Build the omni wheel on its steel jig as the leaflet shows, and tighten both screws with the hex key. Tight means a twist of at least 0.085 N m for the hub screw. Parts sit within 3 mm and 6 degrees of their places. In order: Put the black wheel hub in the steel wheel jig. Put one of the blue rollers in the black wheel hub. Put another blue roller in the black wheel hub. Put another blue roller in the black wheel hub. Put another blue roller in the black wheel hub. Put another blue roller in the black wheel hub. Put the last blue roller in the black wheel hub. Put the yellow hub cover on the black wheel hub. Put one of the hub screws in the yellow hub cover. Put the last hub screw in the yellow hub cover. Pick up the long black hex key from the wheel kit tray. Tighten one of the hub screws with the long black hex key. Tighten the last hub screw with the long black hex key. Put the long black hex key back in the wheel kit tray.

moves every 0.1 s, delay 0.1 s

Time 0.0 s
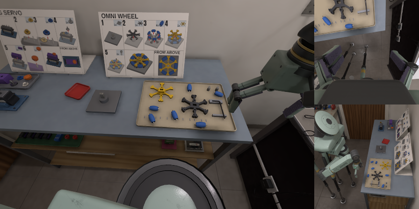C553 R560570294500600500598500479120e584551218

hold
B496497500
B486489500
B475480500
B470475500
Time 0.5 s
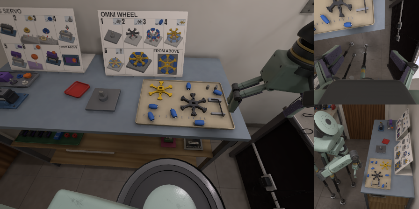C553 R560570294500600500598500479120e584551217

B473477500
B483486500
hold
hold
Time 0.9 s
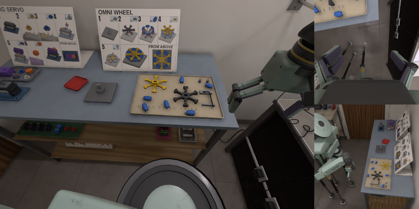C553 R560570294500600500598500479120e584552218

hold
hold
hold
hold
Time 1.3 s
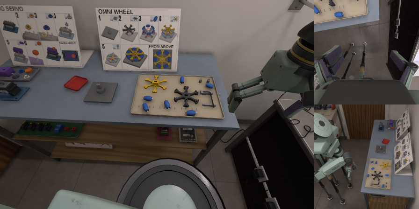C553 R560570294500600500598500479120e584551218

R494503510500500500478e497488503
R488507521500499500500e496480510
R479513536e499478527
R473518547500498500500e503484544
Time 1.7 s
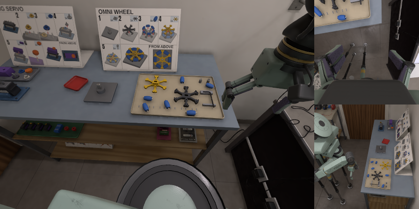C553 R554574304500600500598500480102e583545223

R469522554e504489554
R468524555501498500500e503496559
R470526553501498500500e502504560
R470529552501498500500e499507559
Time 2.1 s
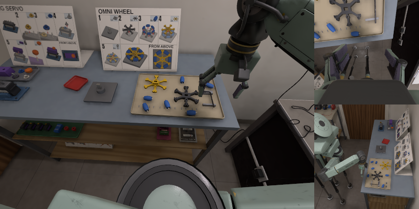C553 R543583324500600499598499483098e584542247

R469532553501498500500
R470533551501498500500
R473536546502498500500
R477537539
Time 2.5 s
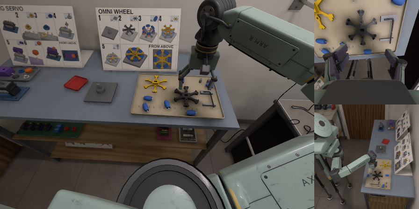C553 R531596344501600499599499485098e581546271

R485531525501499501500
R493522512
R498512504
R500504501
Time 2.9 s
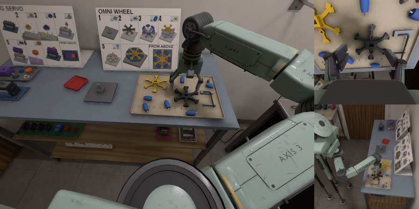C553 R526606351500600499599500486098e579550278

R500500500501500500500
hold
R500502500
R501509500500499500500
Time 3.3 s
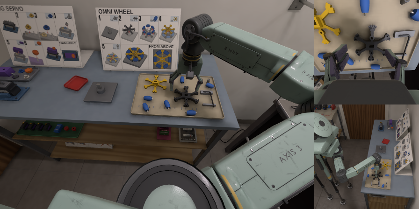C553 R527607351500600500599500486098e579550278

R501516499
R500518499500499500500
R500517500
R499516500
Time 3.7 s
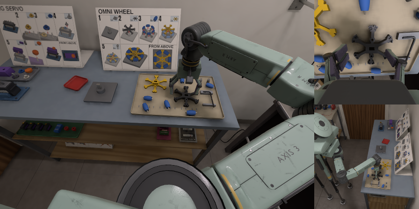C553 R527613351500600500599500488098e580554278

R500515500
R500510500
hold
hold
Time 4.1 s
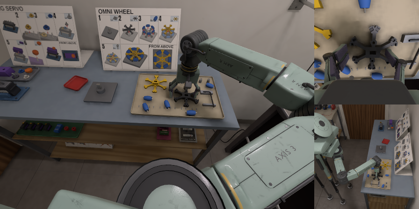C553 R527618351500600500599500488098e581556279

R500500500501500500472
hold
R500500500500500500500
hold
hold
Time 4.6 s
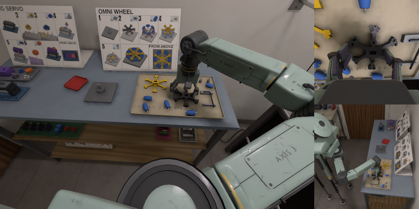C553 R527618351500600500599500488080e581556279

hold
hold
hold
hold
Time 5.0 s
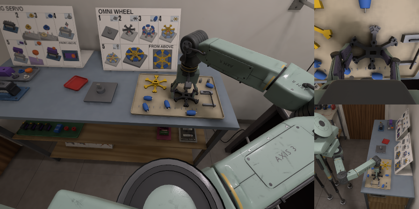C553 R527618351500600500599500488080e581556279

hold
R500492500
R497484500
R485476502
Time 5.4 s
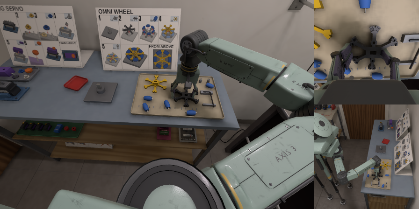C553 R527616351500600500599500488079e580554278

R469474503
R453477504500499500500
R441482505e473483535
R436487505500499500500e468484538
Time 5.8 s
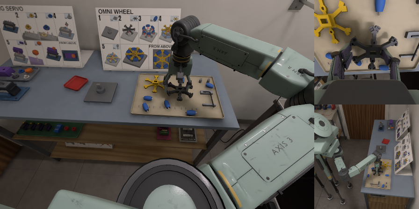C553 R512606352500600500599500488079e573548289

R434488506500499500500
R435489506500498500500e464501542
R434489506e461507543
R436492506
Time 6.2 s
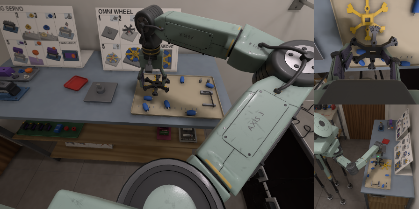C553 R485601354501600500600499490079e557546306

R435493506501499501500
R435494505
R435495505501499501500
R435496506500499500500
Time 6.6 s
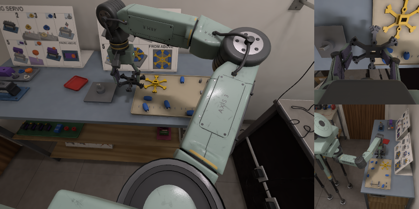C553 R454598357500600500600500492079e535545319

R436498506500498500500
R439501506
R448505505
R465508504
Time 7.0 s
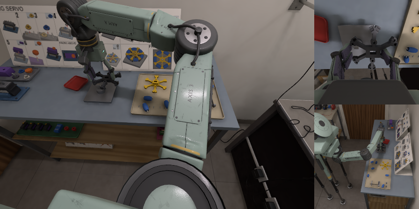C553 R429598359501600499600499493079e511546326

R483509502
R495507501
R499503501
hold
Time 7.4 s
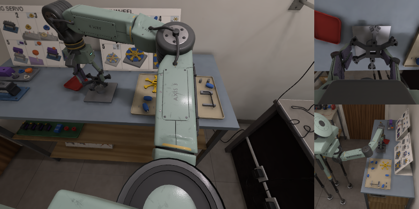C553 R424601359500600500600500493079e508547327

hold
hold
R501502500500498500500
R501504500500497500500
R501506499
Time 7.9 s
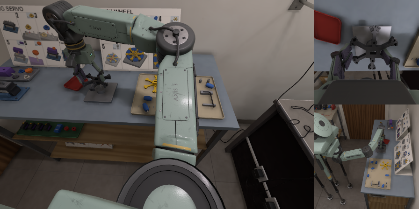C553 R424602359500600500600500496079e508548327

R501506499
R500506500
R500505500
R500505500
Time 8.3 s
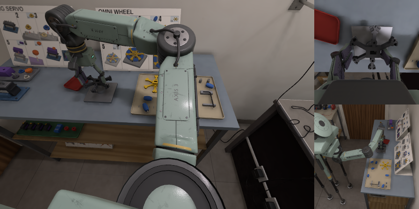C553 R424604359500600500600500496079e508549327

R500508500
R500500500
hold
hold
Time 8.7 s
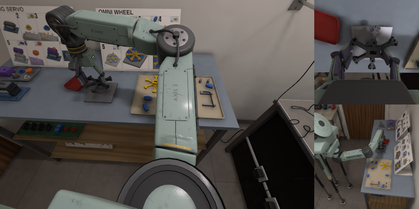C553 R424604359500600500600500496079e508549327

R500500500
hold
hold
R500497500
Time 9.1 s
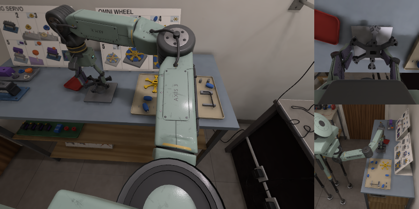C553 R424604359500600500600500496079e508549327

R500494500
R500492500
R500493500
R500495500
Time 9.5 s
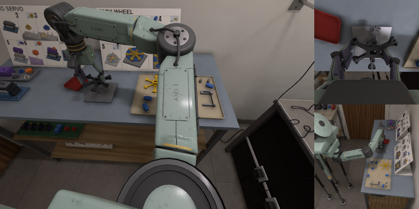C553 R424601359500600500600500496079e508548327

hold
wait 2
R500501499
R500502497
R500504496
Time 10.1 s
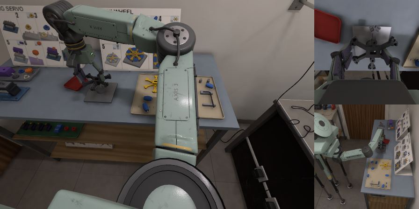C553 R424601359500600500600500496079e508548327

R500504496
R500505498500499500500
R500505499
R500506500
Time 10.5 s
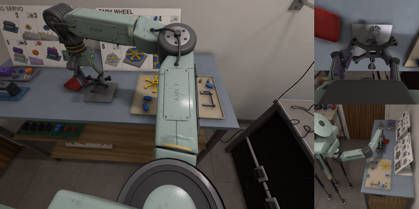C553 R424603357500600500600500497079e509548327

R500506500
R500506500
R500507500
R500506500
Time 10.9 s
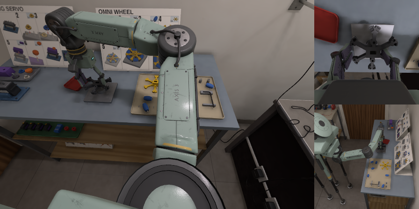C553 R424605357500600500600500497079e509550328

R500505500
R500505500
R500505500
R500506500
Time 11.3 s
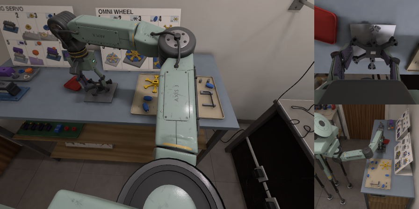C553 R424608357500600500600500497079e509551328

R500506500
R500506500
R500505500
R500503500
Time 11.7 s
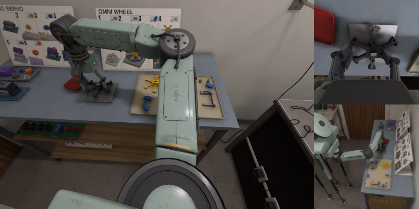C553 R424610357500600500600500497079e509552328

hold
R500501500
hold
R500501500500500500514
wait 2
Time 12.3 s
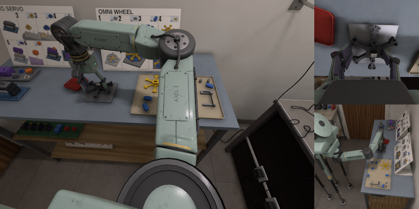C553 R424611357500600500600500497081e509552328

hold
R500500500
hold
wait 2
R500492500
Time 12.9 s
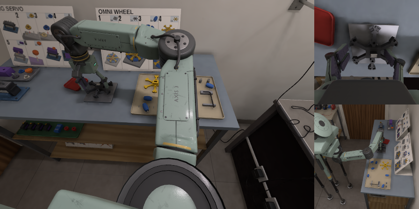C553 R424611357500600500600500497093e509552328

R503483499
R514476496500499500500
R529475493500497500460
R545481489500495500460
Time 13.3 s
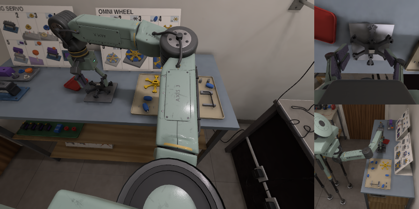C553 R428604356500600500600500498093e515548326

R556489486500493500460
R563494485500493500460
R564496484499493500460
R565499483499492499461
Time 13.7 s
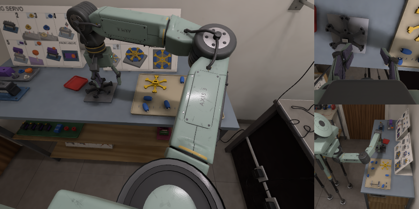C553 R454599350499600501600501508062e539547318

R565501484499492499500
R563502484499493499500
R564504484499493499500e550509460
R564506484499493499500e547511457
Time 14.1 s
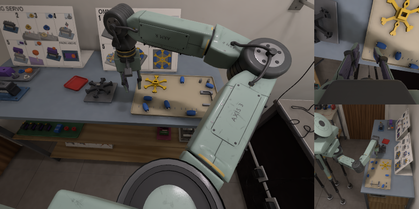C553 R478599344499600501598500518032e562550303

R562508484499493500500
R556512486499493500500
R548516488499494499500
R531518493
